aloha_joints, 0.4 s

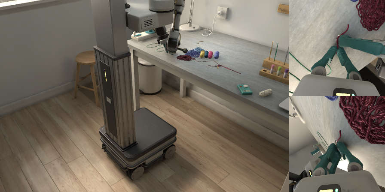R joints -26 92 -3 116 -17 -80 -97, 309 -18 770, 55 56 -62, -43 -44 -79, 1. L joints 17 88 30 119 20 -34 91, 302 16 767, 20 -28 -94, -81 -58 0, 0. Torso joints 775. Camera -835 -1164 1456, 52 66 -54, 78 -63 -3
[0.295, 1.529, 0.522, 2.069, 0.343, -0.594, 1.591, 0.00, -0.460, 1.609, -0.047, 2.031, -0.291, -1.398, -1.689, 0.01, 0.775]

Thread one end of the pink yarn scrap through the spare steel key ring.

[0.294, 1.529, 0.522, 2.067, 0.345, -0.593, 1.591, 0.19, -0.460, 1.609, -0.047, 2.031, -0.292, -1.398, -1.689, 0.00, 0.775]
